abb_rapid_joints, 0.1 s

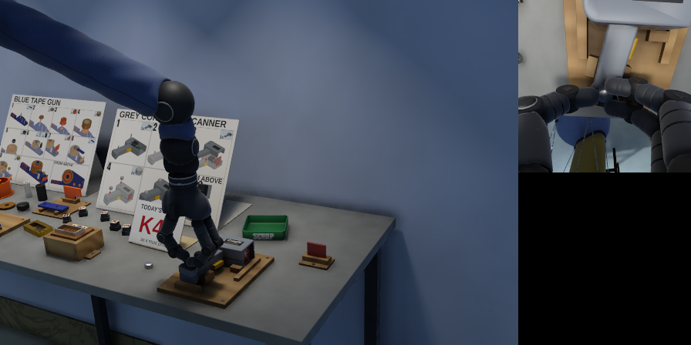R joints 113 -3 113 122 60 9 -79, 505 -613 881, -1 0 -100, -62 -78 0, 5, tips 0 -17 158, 15 9 160, -15 10 160. Torso joints 635. Camera -708 -585 1520, 93 -14 -34, -17 -98 -5
MoveAbsJ [112.8,-2.6,112.6,121.8,60.0,8.7,-78.6], vmax, fine, tool0;
g_MoveTo 4.8;
Set_thumb [0.0,-17.5,158.0];
Set_index [15.2,9.2,159.8];
Set_middle [-15.2,10.3,159.8];
Set_torso [634.5];

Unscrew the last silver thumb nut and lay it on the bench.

MoveAbsJ [111.2,-3.1,111.1,121.6,62.1,8.1,-102.7], vmax, fine, tool0;
g_MoveTo 0.0;
Set_thumb [0.0,-9.9,154.7];
Set_index [15.2,2.5,156.3];
Set_middle [-15.2,2.9,156.4];
Set_torso [633.6];
